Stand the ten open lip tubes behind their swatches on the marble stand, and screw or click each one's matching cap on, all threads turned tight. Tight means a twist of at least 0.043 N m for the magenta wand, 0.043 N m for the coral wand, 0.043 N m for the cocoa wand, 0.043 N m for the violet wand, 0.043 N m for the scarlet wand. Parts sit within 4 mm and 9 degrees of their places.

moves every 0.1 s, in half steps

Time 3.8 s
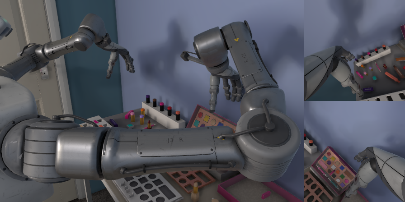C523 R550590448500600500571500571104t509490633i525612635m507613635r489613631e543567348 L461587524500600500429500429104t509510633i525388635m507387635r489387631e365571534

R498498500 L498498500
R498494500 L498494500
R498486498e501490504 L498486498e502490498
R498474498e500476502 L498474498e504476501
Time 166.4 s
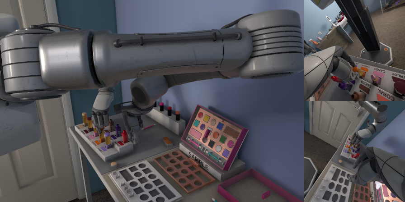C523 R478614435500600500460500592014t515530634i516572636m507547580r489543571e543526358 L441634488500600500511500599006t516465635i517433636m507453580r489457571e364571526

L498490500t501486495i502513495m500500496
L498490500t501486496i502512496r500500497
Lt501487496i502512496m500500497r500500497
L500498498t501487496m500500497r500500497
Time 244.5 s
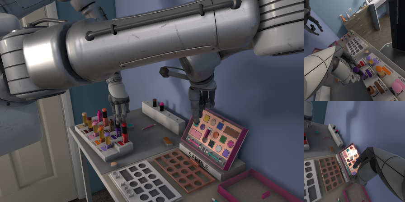C523 R529592428500600500537500593014t515530634i517572636m507547580r489543571e536508326 L459625492499600498450501586029t515473634i526427635m506429635r489455566e415497513

L496498501505412497500r500501505
L498498502501400496500i500501500r500501504
L496500501498398498500
L493500503498402500500
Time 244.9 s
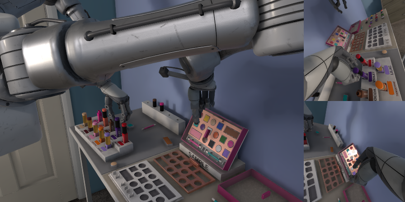C523 R529592428500600500537500593014t515530634i516572636m507547580r489543571e536508326 L459625492500600501409500542026t515471634i525429635m506429636r489456571e396503525

L491498504500404500500e396616552
L493496505500402498500e441608529
L498496502503400496500
L498498498502398498500
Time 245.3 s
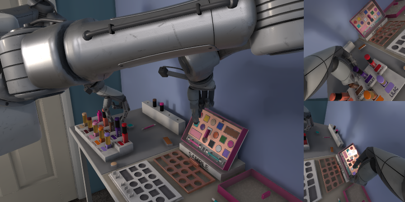C523 R528592428500600500537500593014t515530634i516572636m507547580r489543571e536508326 L458625493499600500405499470026t515470634i525429635m506429636r489457571e382525533

L500498498500396498500e564570485
L498500498502392498500
L496500497502390498500
L497500495502392500500e582554466
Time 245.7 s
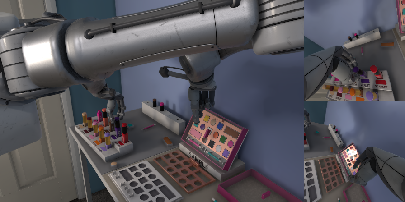C523 R529592428500600500537500593014t515530634i517572636m507547580r489543571e536508326 L457625493500600499464499407026t515470634i525429635m506429636r489457571e396540529

L497500493502392500500e594514460
L499500494502392500500e594474460
L501498496502392500500e584458460
L500498498500390500500e567464463
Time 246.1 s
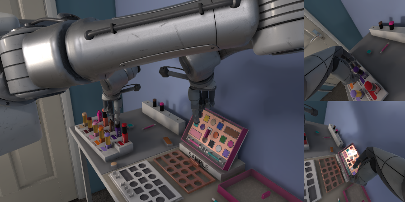C523 R529592428500600500537500593014t515530634i516572636m507547580r489543571e536508326 L457625492500600500533500406026t515470634i525429635m506429636r489457571e414537521

L500498498500390500500e542476476
L500498498500388500500
L502498498498388500500
L502500500498390498500
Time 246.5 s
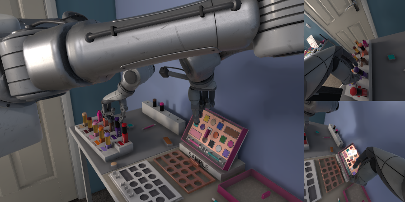C523 R529592428500600500537500593014t515530634i517572636m507547580r489543571e536508326 L457625491500600501592500461026t515470634i525429635m506429636r489457571e417538519

L500502500500390498500
L500500498500402500500e464532515
L502500498498424500500
L502500500498452498500
